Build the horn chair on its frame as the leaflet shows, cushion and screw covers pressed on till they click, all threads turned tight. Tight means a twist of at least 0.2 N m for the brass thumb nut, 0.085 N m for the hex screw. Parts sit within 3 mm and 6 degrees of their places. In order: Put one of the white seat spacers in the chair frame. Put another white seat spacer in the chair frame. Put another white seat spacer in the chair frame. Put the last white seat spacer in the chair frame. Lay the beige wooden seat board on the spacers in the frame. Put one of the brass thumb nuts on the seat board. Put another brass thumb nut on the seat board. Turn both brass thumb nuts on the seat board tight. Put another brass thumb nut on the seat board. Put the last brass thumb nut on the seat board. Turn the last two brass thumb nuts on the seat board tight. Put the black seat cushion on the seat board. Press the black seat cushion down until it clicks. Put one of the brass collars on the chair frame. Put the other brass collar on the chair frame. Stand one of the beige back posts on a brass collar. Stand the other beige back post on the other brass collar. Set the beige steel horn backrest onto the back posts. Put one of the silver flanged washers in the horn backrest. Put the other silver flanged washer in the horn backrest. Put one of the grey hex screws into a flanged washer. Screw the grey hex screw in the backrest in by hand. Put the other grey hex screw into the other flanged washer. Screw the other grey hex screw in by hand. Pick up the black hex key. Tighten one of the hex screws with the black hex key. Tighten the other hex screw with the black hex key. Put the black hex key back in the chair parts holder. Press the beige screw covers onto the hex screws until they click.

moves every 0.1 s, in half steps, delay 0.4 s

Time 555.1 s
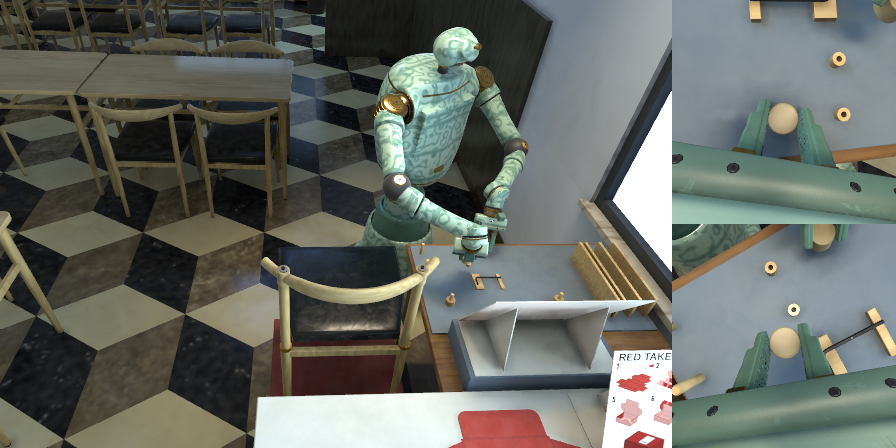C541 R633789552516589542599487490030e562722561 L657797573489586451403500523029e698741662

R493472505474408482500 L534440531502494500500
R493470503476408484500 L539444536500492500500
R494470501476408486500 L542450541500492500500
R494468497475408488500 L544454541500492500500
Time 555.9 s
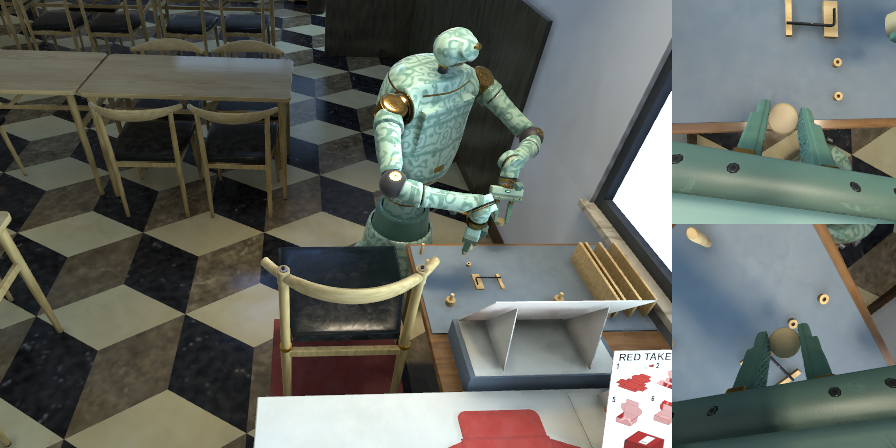C541 R631777554501599515520485597030e559718560 L670772585493586450401500515029e715732672

R499458494469410503500 L551464548502492500500
R501456494469408505500 L551466548502492500500
R503452494469408507500 L551468548500494500500
R503450496466410511500e492498501 L549470548500494500500
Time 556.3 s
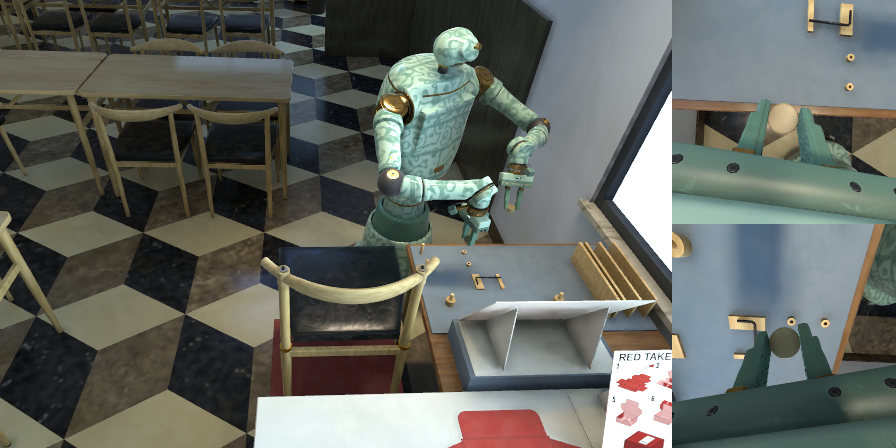C541 R630769553501600495451505587030e557716559 L681763594496586449400500509029e723726682

R504450499463412515500 L550470546502494500500
R504450503463414517500 L546472543502496500500
R503450505465418517500 L542478541500496500500
R505460507471432516500 L532482531
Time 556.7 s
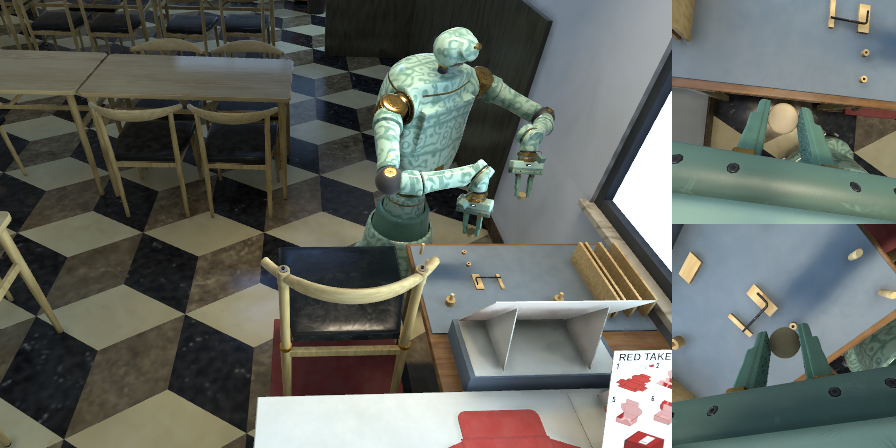C541 R631759551507596473407516533030e555715559 L692756605498586449400500504029e729720694

R503472509478450513500 L523488522
R501486504489474506500 L513494510
hold
hold
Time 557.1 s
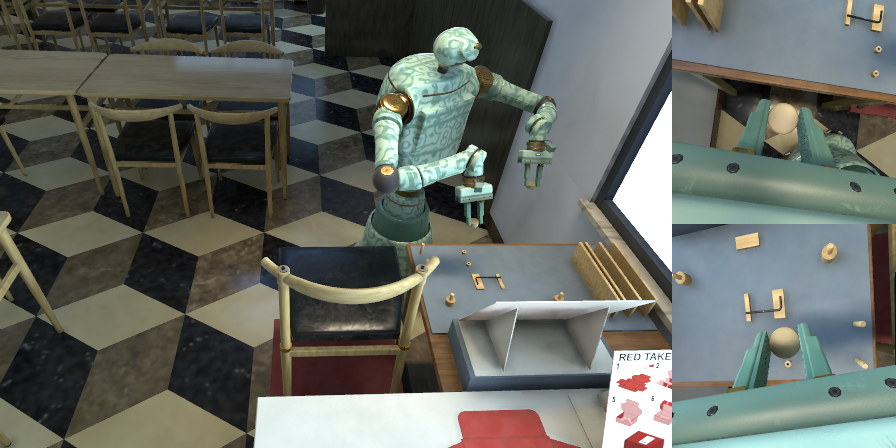C541 R632749552517588456404504471030e553713559 L701751613499586449400500501029e731714706

hold
B500500499
B501495494
B502485484
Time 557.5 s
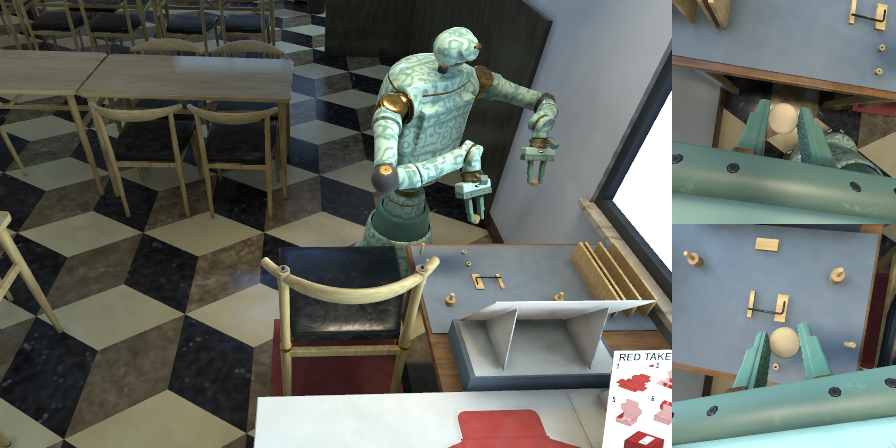C541 R632747553520587454408500460030e553713559 L703751614499586450400500501029e732714707

B502475473
B502466462
B502457453
B503450445
L496498499 B503445439
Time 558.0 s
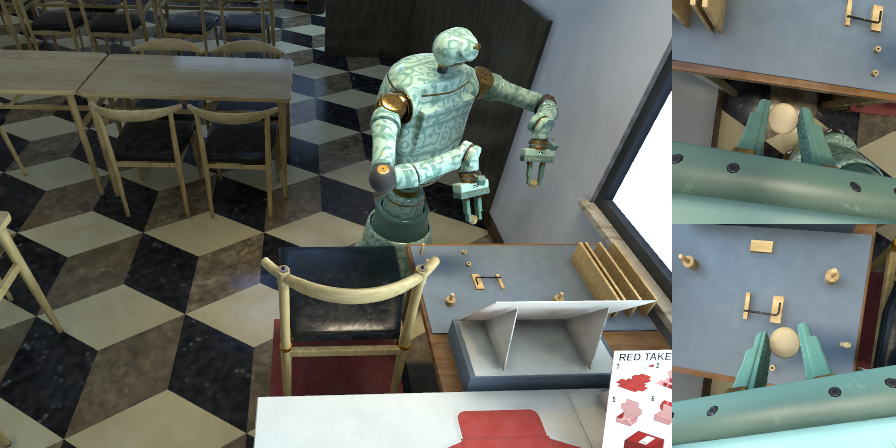C541 R625747549518587453407499464030e543713557 L698751608497586449400499504029e728714697

B503440434
B503437431
B502438432
B502440434
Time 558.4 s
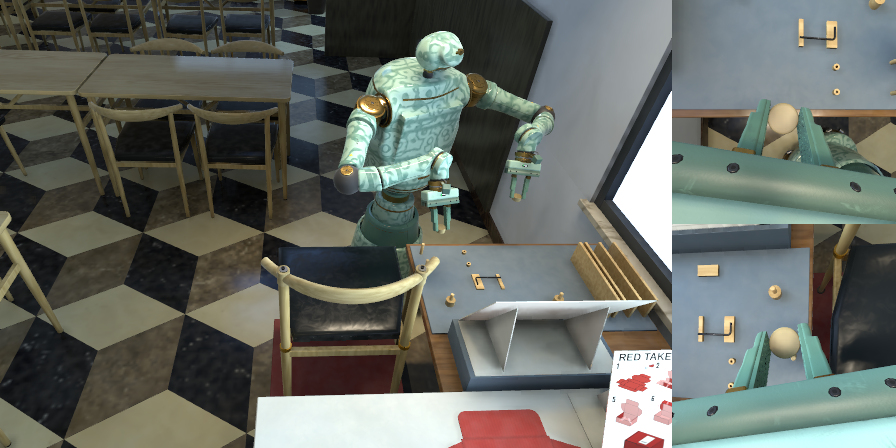C541 R589747534511587451402500478030e507713554 L670751582490586451402500519029e712714663

B503444438
B503450444
B503456452
B502464461
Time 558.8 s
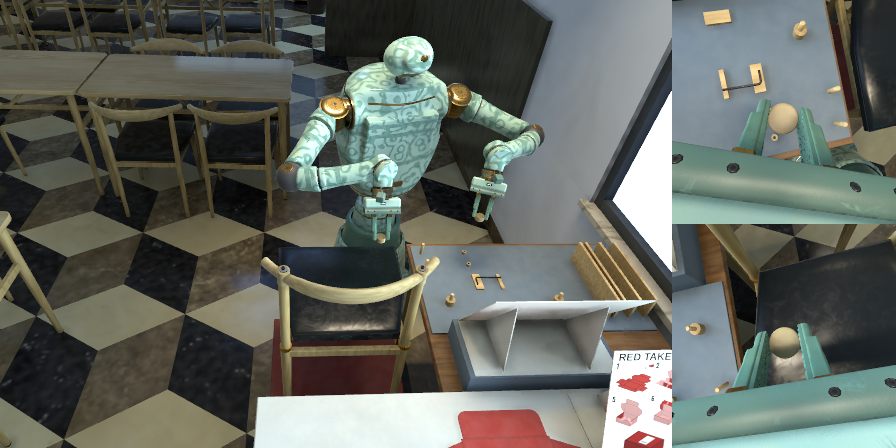C541 R537747523501587450400500498030e461713560 L626751553480587454408500539029e684713624

B502474471
B502485483
hold
hold
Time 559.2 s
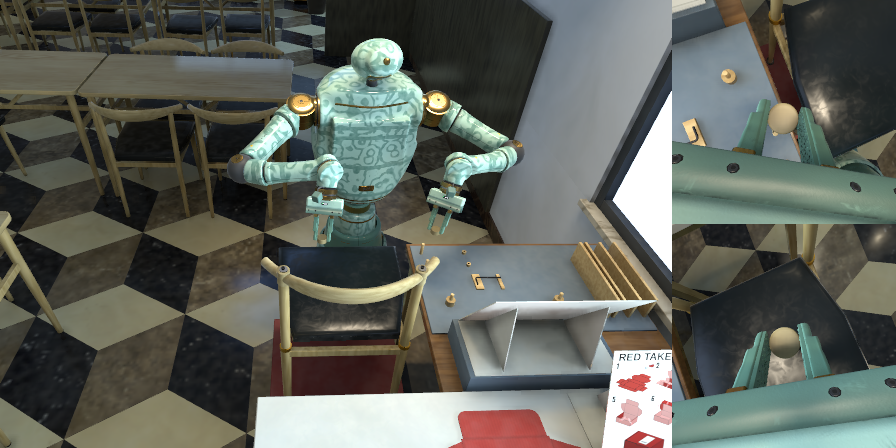C541 R496747521493587451401500514030e429713569 L588751537473587458415500553029e660713600

hold
hold
hold
hold
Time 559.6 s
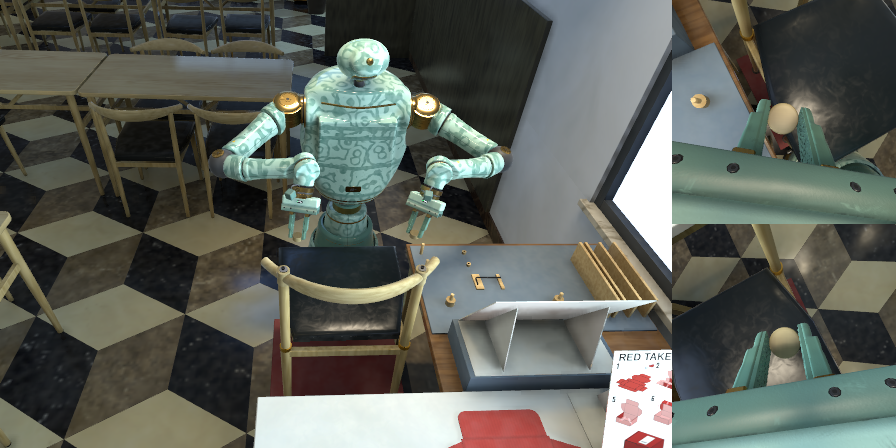C541 R485747522491587451402500518030e423713572 L578751534472586459418500557029e654713595

hold
R498476486 L499476482
R495452465 L494452459500498500500
R492432446 L493432438500496500500
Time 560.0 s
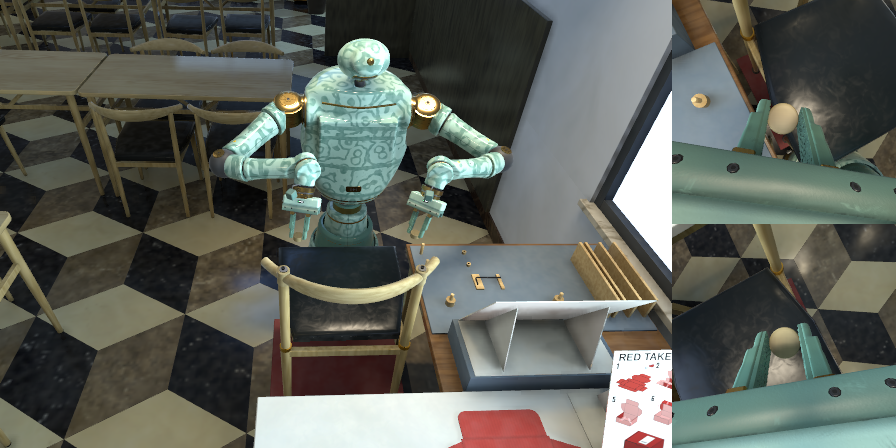C541 R485747522491587451402500518030e423713571 L578751534471586459418500557029e654714595

R491420436 L493420428500494500500
R492414432 L493414424498492500500
R490414430 L492414420498488500500
R491418428 L492416418498484500500
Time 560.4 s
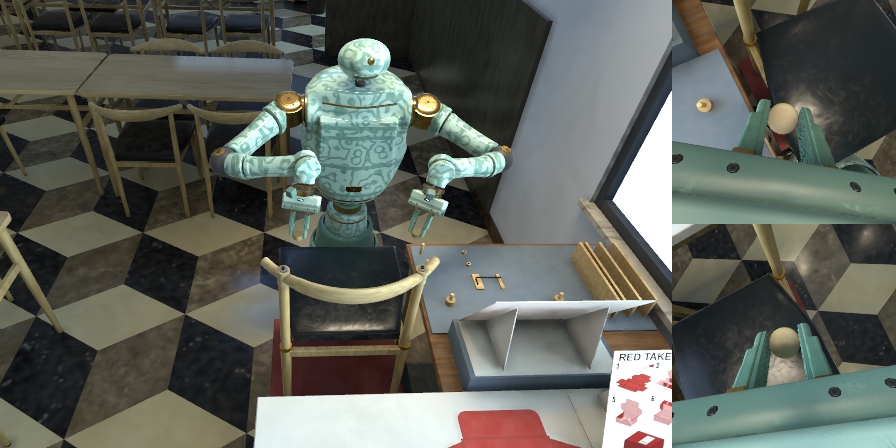C541 R485740517491587451402500518030e424708569 L578744528472587459417500556029e651710589

R491420424 L493420414498480500500
R490432416 L494428408498472500500
R489452413496498499500 L494442408498464500500
R490498432 L496480420498458500500
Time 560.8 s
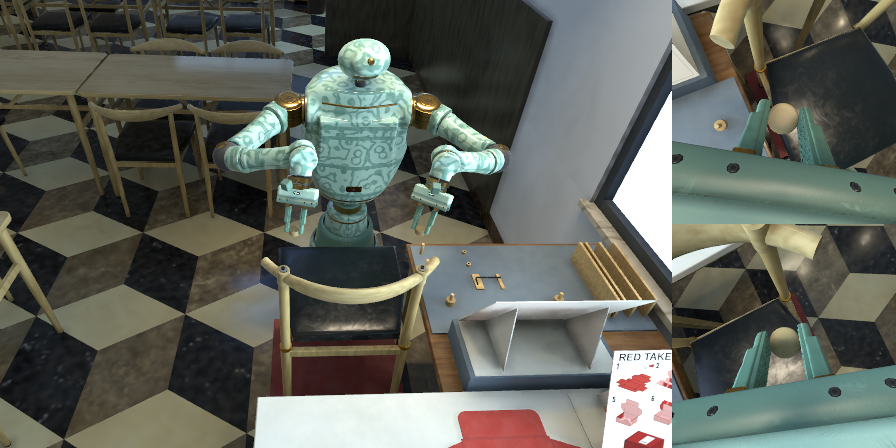C541 R483722502491587452402500518030e431699563 L576726511475587457413500550029e641700577

R492542456 L499518439498462500500
R495548479498500502500 L501532466498476500500
R499532494 L502530488
R502520502 L502524500
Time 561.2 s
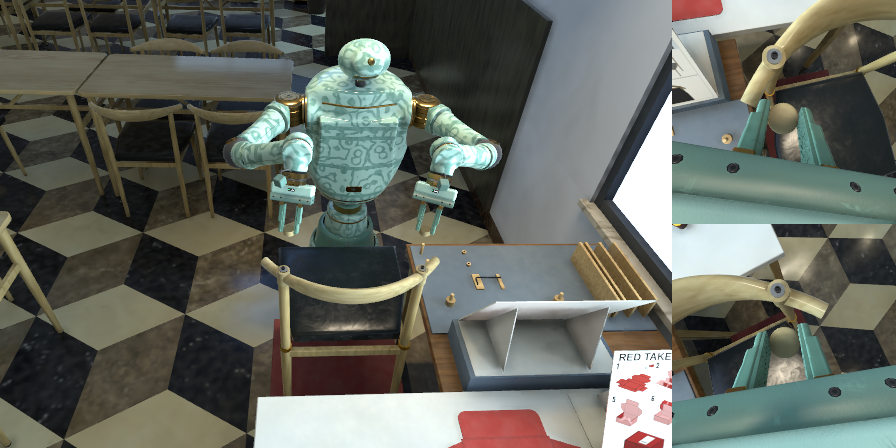C541 R481710484492587452402501517030e441695557 L574712491485587453404499529029e626691567

R502516502 L500518502
R500510502 L500510502
hold
R500500502
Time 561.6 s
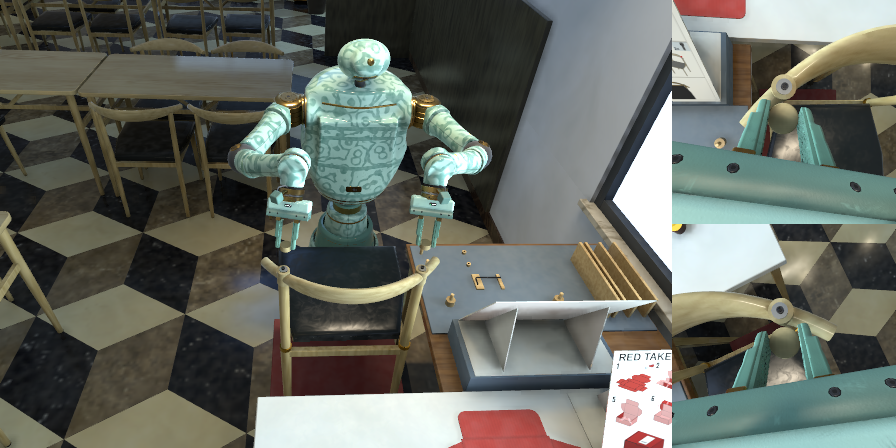C541 R480719480492587451401500517030e441700558 L574719485492587451401500515029e622693565

hold
hold
L500500500
R500500490 L498502490
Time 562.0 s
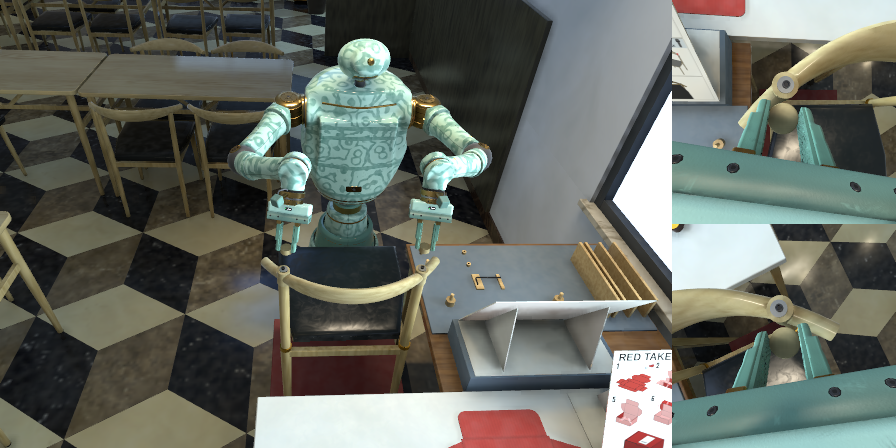C541 R480721480491587451402500517030e441701558 L574720485492587451401500515029e623694565

R496500471 L496504471
R495502455 L495508455
R493504450 L493508450
R495508463498500502500 L493510463
R498512484 L496512483
R500512498 L500512498
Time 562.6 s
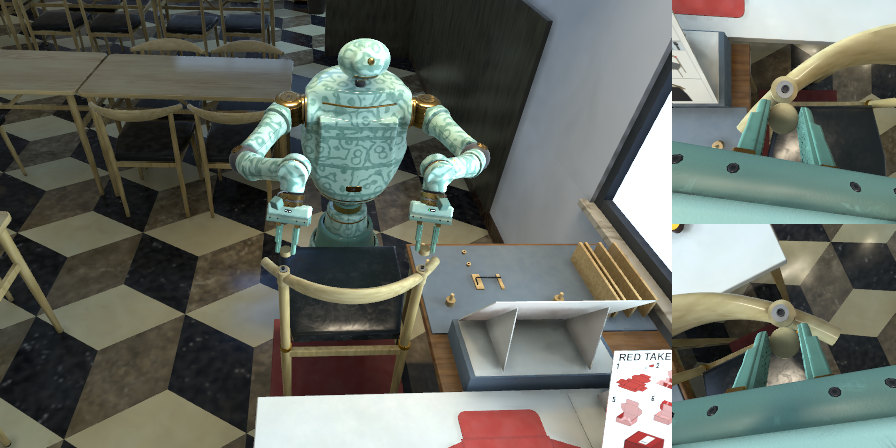C541 R479721476492587451402500517030e445700556 L574721481492587451401500515029e617694563

hold
hold
hold
hold
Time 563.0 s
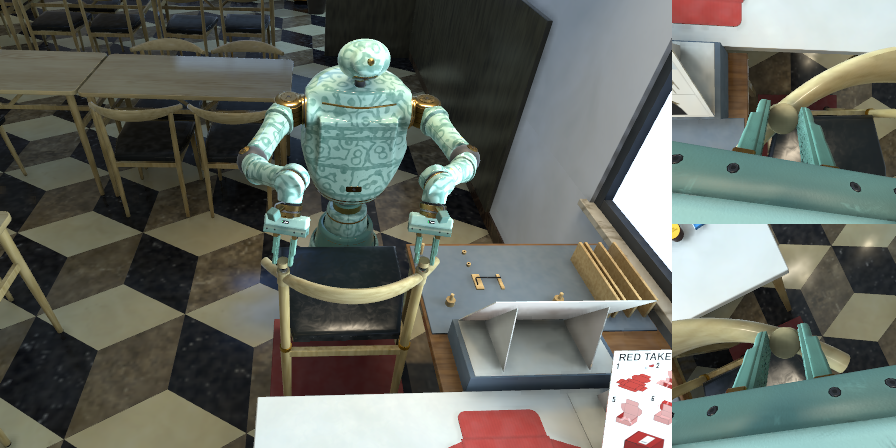C541 R479723469491587451402500517030e448700555 L572724474492587451401500515029e613695562

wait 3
R498500502 L500502502
R498506502 L500506502
R500510500 L500508502
R502510500 L500510500
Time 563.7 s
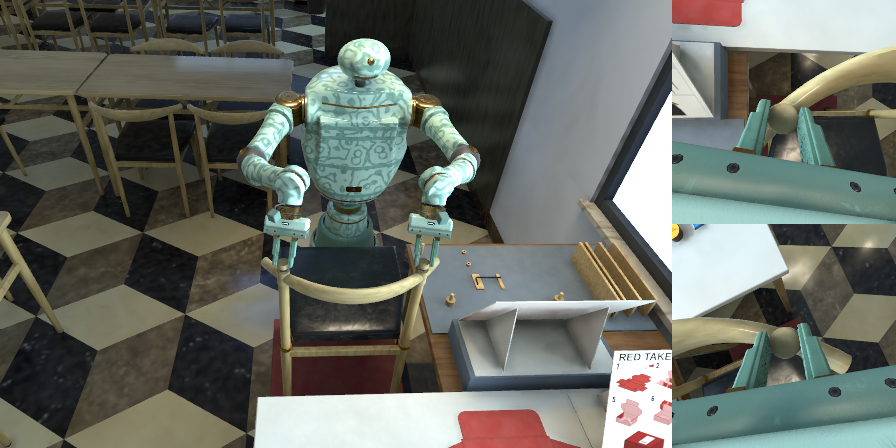C541 R479724469491587451402500517030e448700555 L573725474492587451401500515029e613695562

R502510502 L500510500
R500508502 L500510502
R500496500 L500498500
R500494500
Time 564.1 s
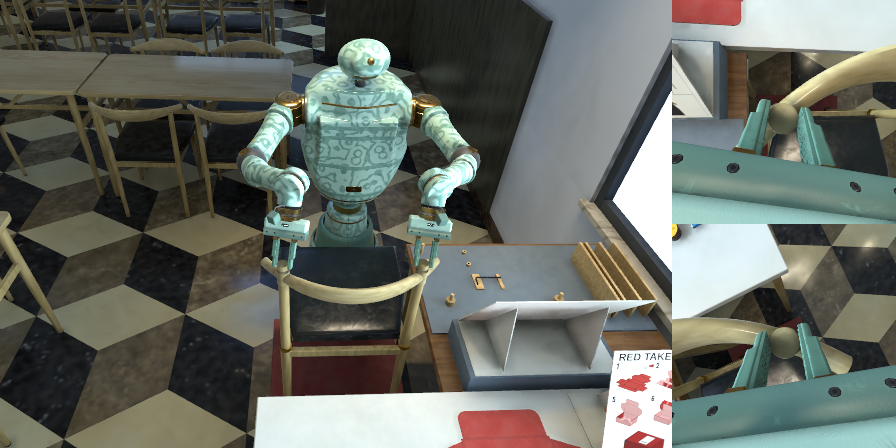C541 R479726469491587451402500517030e448701555 L573727474492587451401500515029e613696562

hold
hold
hold
hold
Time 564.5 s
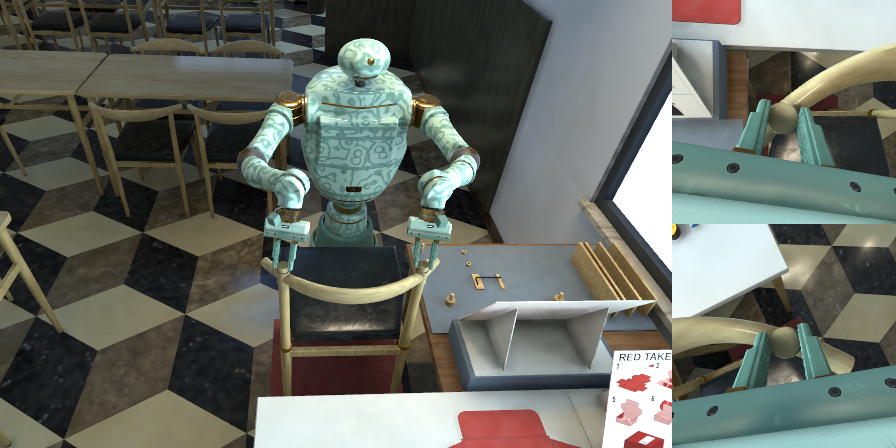C541 R479726469491587451402500517030e448701555 L573727474492587451401500515029e613696562

R498500502
R498504502 L498498500
R500506502
R498508500
hold
R500500500
hold
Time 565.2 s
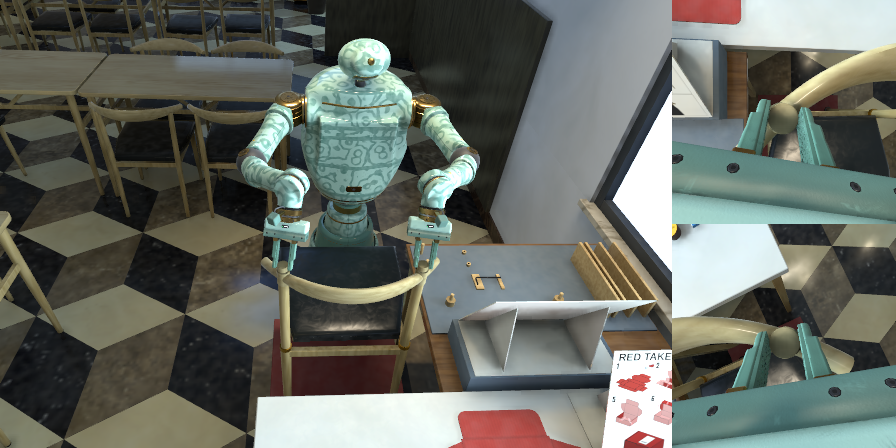C541 R479726469491586450402500517030e448702555 L573727474492587451401500515029e613696562

hold
hold
hold
hold
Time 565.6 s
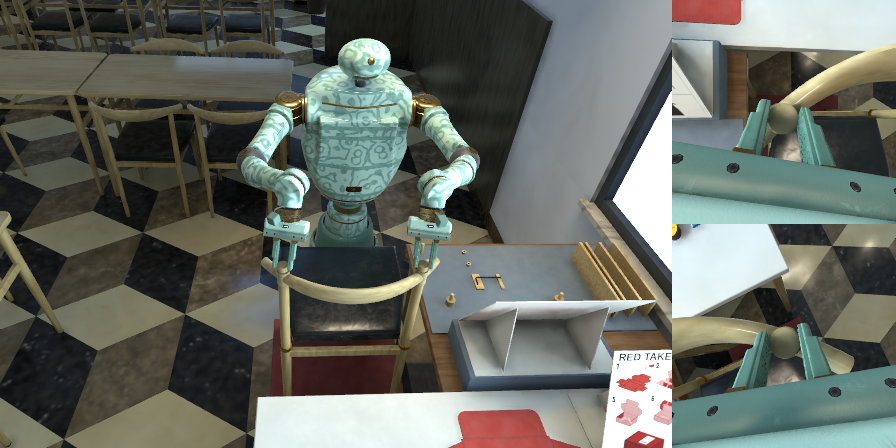C541 R479726469491587451402500517030e448702555 L573727474492587451401500515029e613696562

R498500502 L500506500
L498512500
L498516500
L500522500
L500524500
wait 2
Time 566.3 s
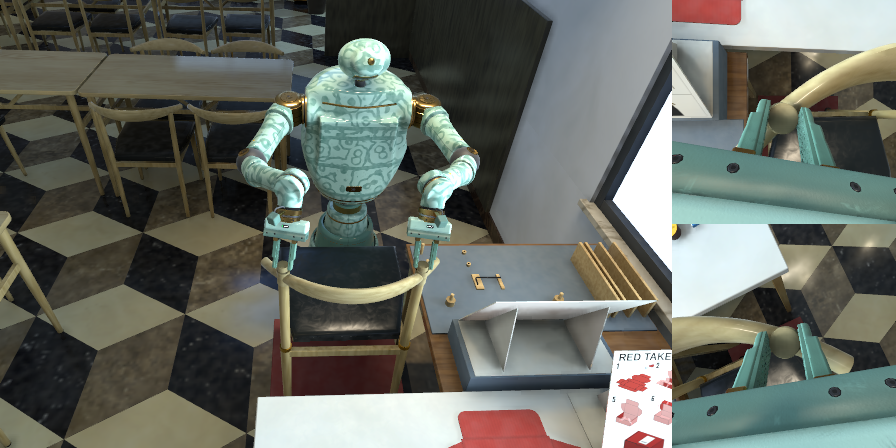C541 R479726469491586450401500517030e448702555 L573728474492586450401500515029e613697562

R498508500 L498520498
R498514500 L498518500
R498522500 L498514500
R498528500 L498512500
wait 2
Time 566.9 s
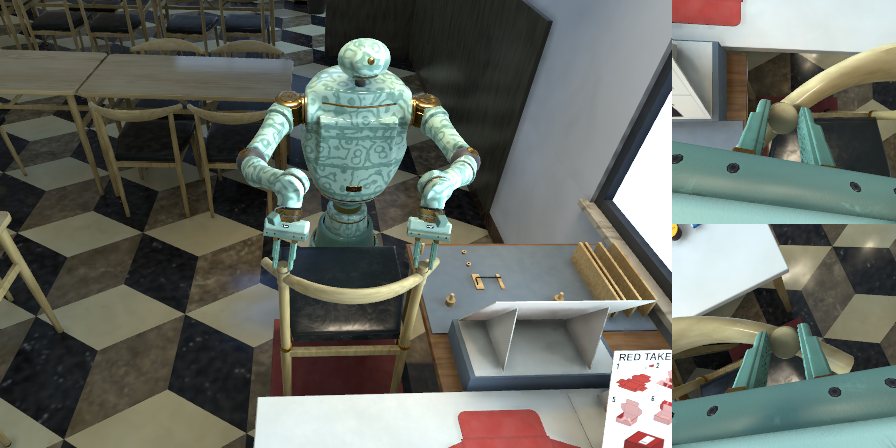C541 R479726469492586450402500517030e447702556 L573728474492586449401500515029e613697562

R498520500
hold
hold
R498516500
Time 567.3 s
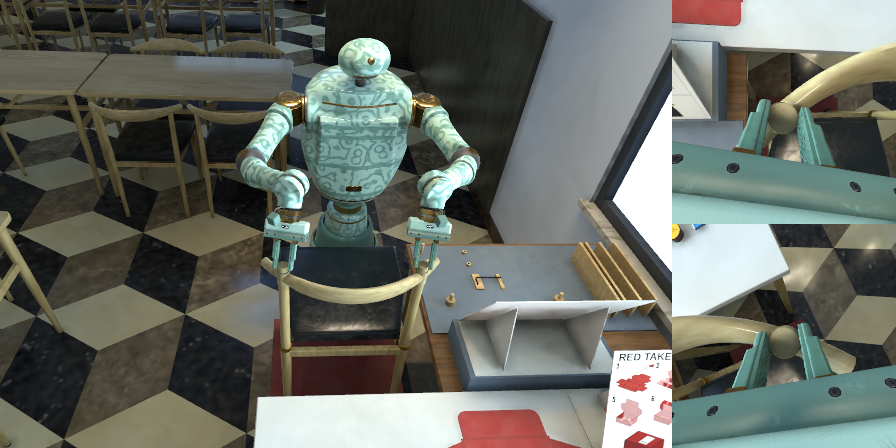C541 R479728469492586449402501517030e447703556 L573728474492586449401500515029e613697562

R498512500504500501515 L498512500504500501515
hold
R498504498
hold
R501492504 L501492504
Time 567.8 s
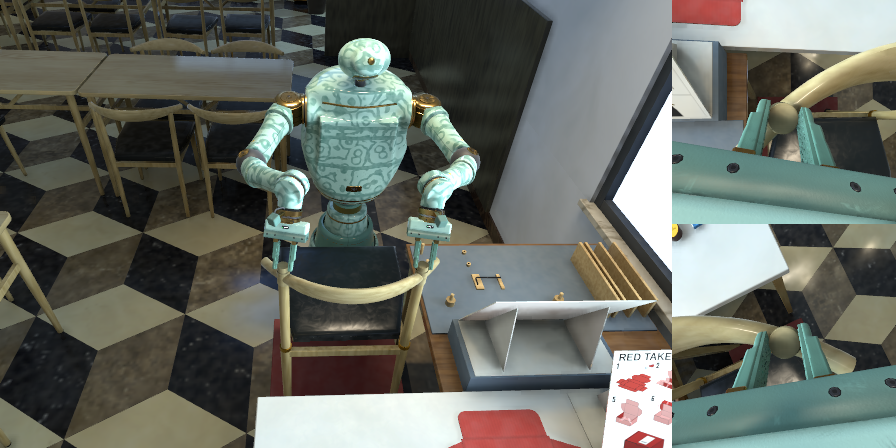C541 R479728470491586450401500517044e447703556 L573728474492586450401500515034e613697562

R502474502 L502470502
R500452502500498500518 L501446504500500500525
R494430515500490500500 L512432526500506500500
R489424533500482500508 L527434551500512498500
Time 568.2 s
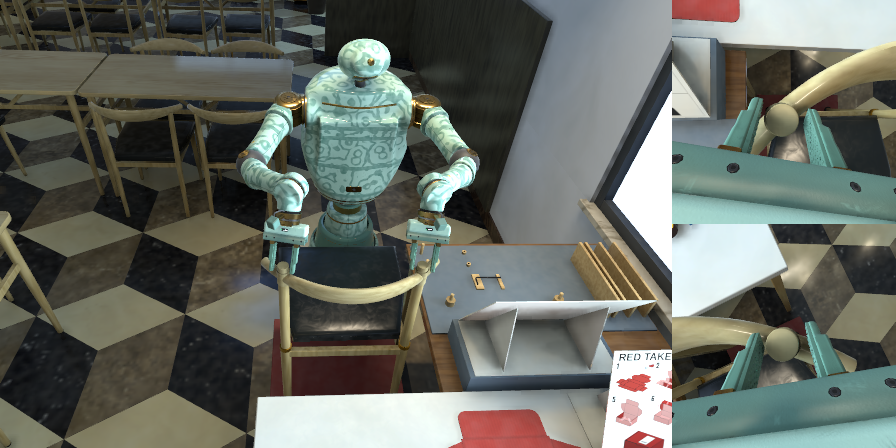C541 R478729469491587451402500517045e447703556 L572729474492587451401499515044e613697562

R479440560500472500500 L543454575500520498500
R470468580500464500500 L551480593500524500500
R464492592502468500500 L554496599500526500500
R462504593502474500500 L554502601502526500500
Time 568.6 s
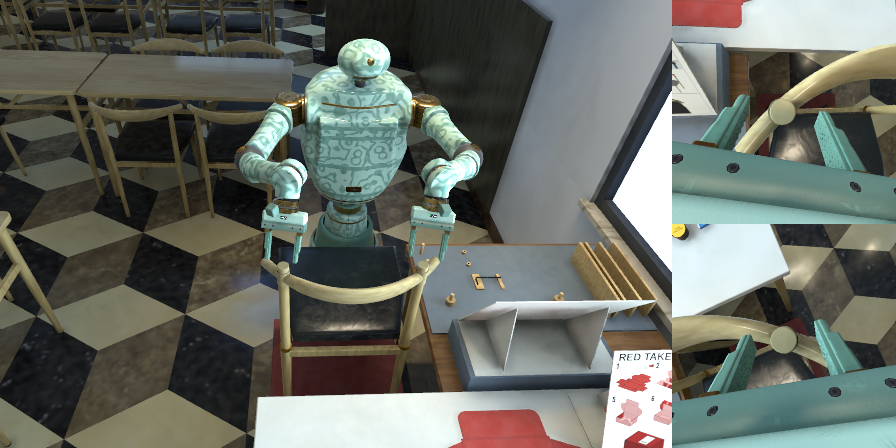C541 R477716472495586450401500510070e445697556 L575716479490587451402500519069e618692563

R462512593502480500500 L556506601504524501500
R462516593502486498500 L558510602502522500500
R460520591502490498500 L556512599502518500500
R463522587502494500500 L552512597502516500500
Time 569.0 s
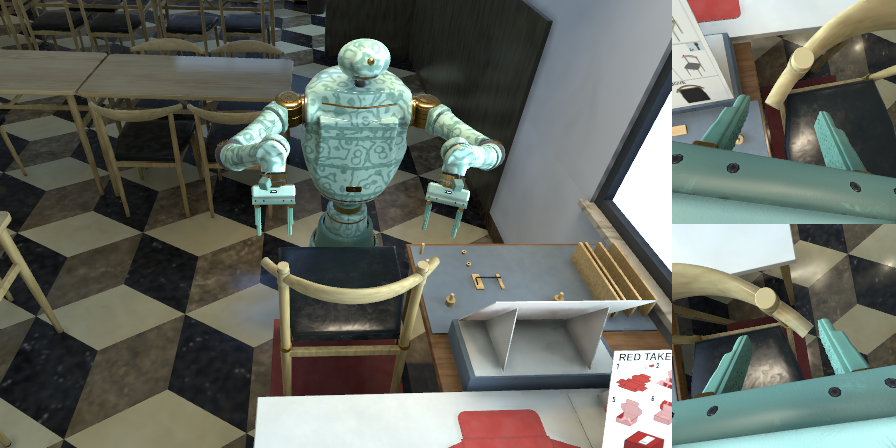C541 R470712491506586449401499487070e426701566 L587714499482586452407500537069e640695575

R471518571502496500500 L541510579504512499500
R480514550 L530508557504508499500
R488510525 L516506529
L507504509
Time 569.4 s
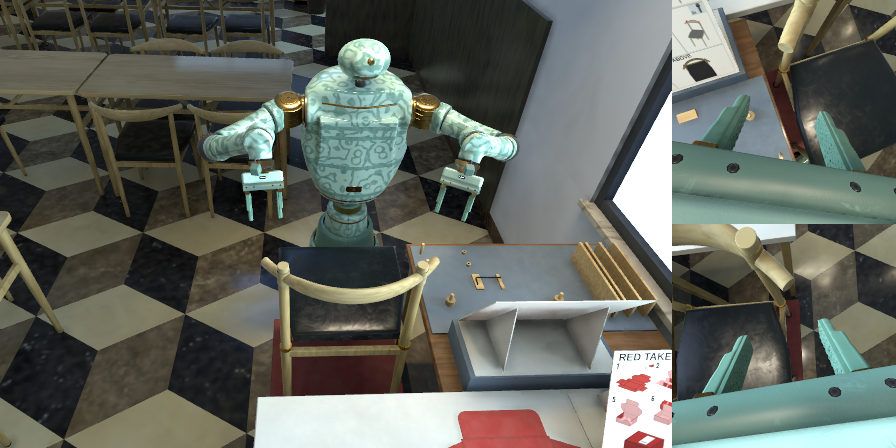C541 R462716510510586450402499479070e410702581 L599715520475586455413500549069e657698594

R500502502
hold
hold
hold
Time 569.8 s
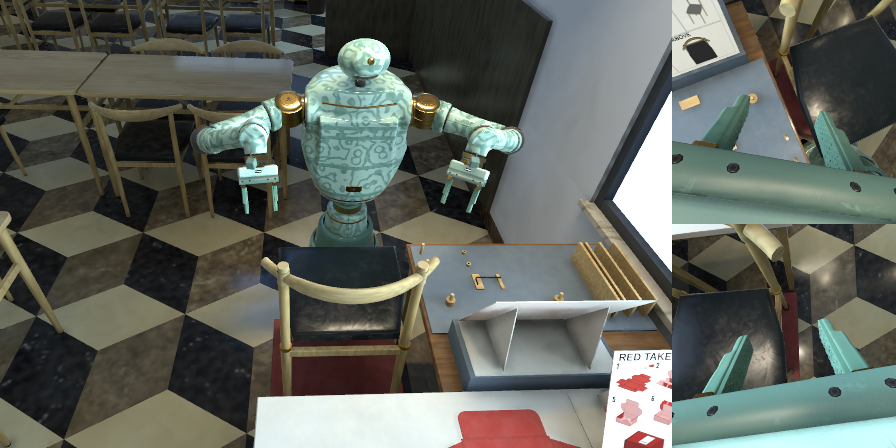C541 R460718516511586450402500479070e406702588 L603716528474587457415500552069e661698601

hold
hold
hold
hold
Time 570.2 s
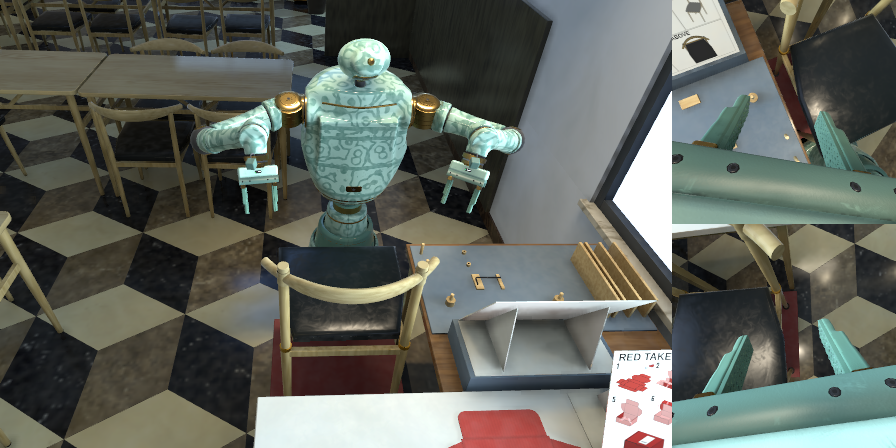C541 R460718517511586451402500479070e406702588 L603717528474587458415500552069e661698601

hold
hold
hold
hold
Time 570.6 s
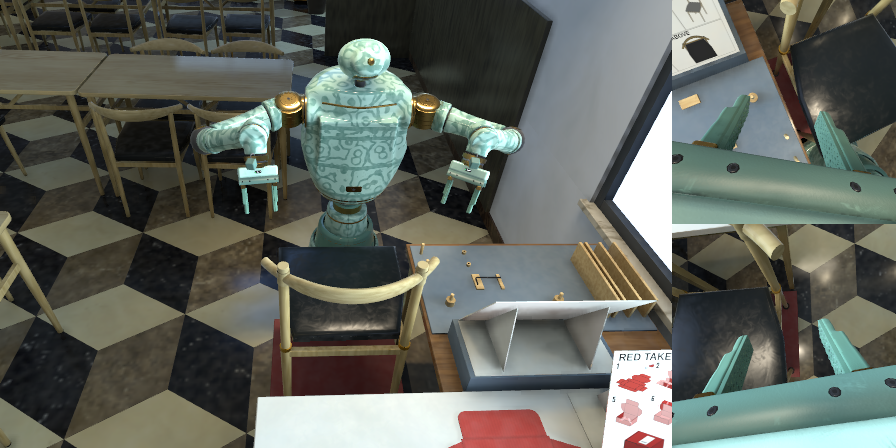C541 R460718517511586451402500479070e406702587 L603717528474587458415500552069e661698601

done
